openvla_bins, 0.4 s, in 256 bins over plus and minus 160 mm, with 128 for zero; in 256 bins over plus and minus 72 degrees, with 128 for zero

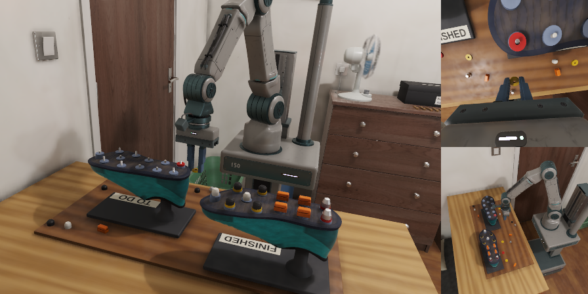R -70 57 897, -7 94 32, -94 -17 30, 19. Base. Camera 1334, 6 -93 -36

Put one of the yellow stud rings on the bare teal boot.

64 75 105 130 127 127 0 128 128 128
